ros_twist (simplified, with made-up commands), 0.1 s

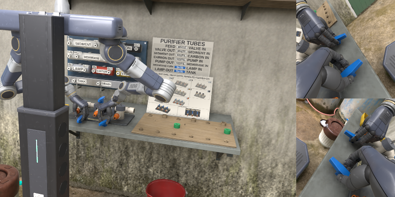R 351 -81 29, 0 0 -100, -1 100 0, 12, tips 20 32 124, 19 61 126, 6 57 124, -10 43 56, -22 42 51. L 348 68 28, 0 0 -100, -1 100 0, 13, tips 19 -33 124, 23 -62 126, 5 -59 125, -10 -43 56, -22 -41 51. Base. Camera -1054 -605 582, 95 19 -26, 21 -97 7

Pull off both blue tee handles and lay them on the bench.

right_twist: {linear: {x: 0.000, y: 0.000, z: 0.000}, angular: {x: 0.00, y: 0.00, z: 0.00}}
right_gripper: {position: 0.000}
right_thumb: {thumb_x: 0.000, thumb_y: 0.000, thumb_z: 0.000}
right_index: {index_x: 0.000, index_y: 0.000, index_z: 0.000}
right_middle: {middle_x: 0.000, middle_y: 0.000, middle_z: 0.000}
right_ring: {ring_x: 0.000, ring_y: 0.000, ring_z: 0.000}
right_little: {little_x: 0.000, little_y: 0.000, little_z: 0.000}
left_twist: {linear: {x: 0.000, y: 0.000, z: 0.000}, angular: {x: 0.00, y: 0.00, z: 0.00}}
left_gripper: {position: 0.000}
left_thumb: {thumb_x: -0.017, thumb_y: 0.007, thumb_z: 0.002}
left_index: {index_x: 0.000, index_y: 0.000, index_z: 0.000}
left_middle: {middle_x: -0.003, middle_y: 0.012, middle_z: -0.014}
left_ring: {ring_x: 0.000, ring_y: 0.000, ring_z: 0.000}
left_little: {little_x: 0.000, little_y: 0.000, little_z: 0.000}
cmd_vel: {linear: {x: 0.000, y: 0.000}, angular: {z: 0.00}}
